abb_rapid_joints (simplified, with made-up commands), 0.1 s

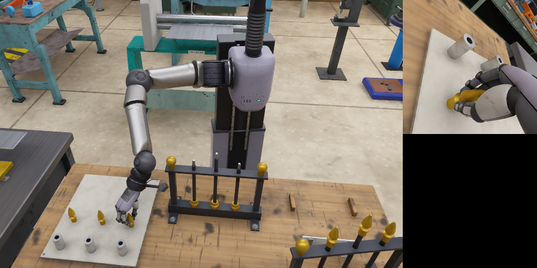R joints 121 72 28 91 56 45 -96, 499 -459 34, 0 0 -100, 71 -70 0, 8, tips 14 32 105, 19 54 105, 3 52 103, -8 34 56. Torso joints 829. Base. Camera 1177 -276 906, -79 6 -61, 7 100 0
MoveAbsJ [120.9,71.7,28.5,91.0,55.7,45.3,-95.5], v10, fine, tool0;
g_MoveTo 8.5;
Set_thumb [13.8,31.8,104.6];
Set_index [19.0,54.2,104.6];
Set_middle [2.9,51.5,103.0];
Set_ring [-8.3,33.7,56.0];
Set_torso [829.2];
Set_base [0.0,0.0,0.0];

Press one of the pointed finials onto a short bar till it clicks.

MoveAbsJ [121.5,71.9,28.5,91.1,56.0,45.6,-96.1], v30, fine, tool0;
g_MoveTo 0.0;
Set_thumb [13.9,46.8,99.2];
Set_index [18.3,47.1,102.5];
Set_middle [3.3,46.9,100.9];
Set_ring [-9.1,33.7,55.5];
Set_base [0.0,-0.1,0.0];
